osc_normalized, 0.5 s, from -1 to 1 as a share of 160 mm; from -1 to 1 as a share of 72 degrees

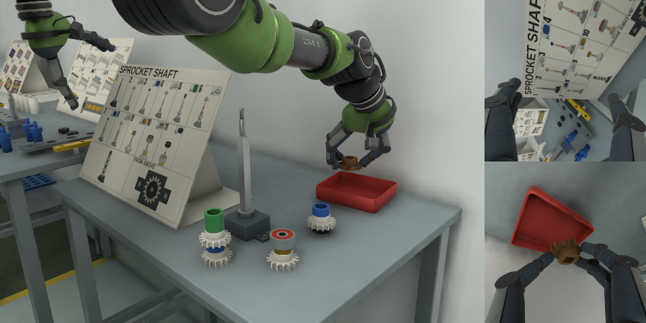R 574 -288 85, 36 32 -88, -49 86 11, 35, tips 0 -26 145, 12 31 147, -12 20 145. L 404 220 263, 69 0 -72, -72 0 -69, 126, tips 0 75 145, 12 -74 147, -12 -74 147. Base. Camera -205 -493 350, 82 48 -32, 49 -87 -4

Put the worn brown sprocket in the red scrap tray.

[0.040, -0.031, -0.044, -0.005, 0.003, 0.008, 0.68, 0.000, 0.000, 0.000, 0.000, 0.000, 0.000, 0.000, 0.000, 0.000, -0.002, -0.001, 0.001, 0.000, 0.000, 0.000, -1.00, 0.000, 0.000, 0.000, 0.000, 0.000, 0.000, 0.000, 0.000, 0.000, 0.000, 0.000, 0.000]
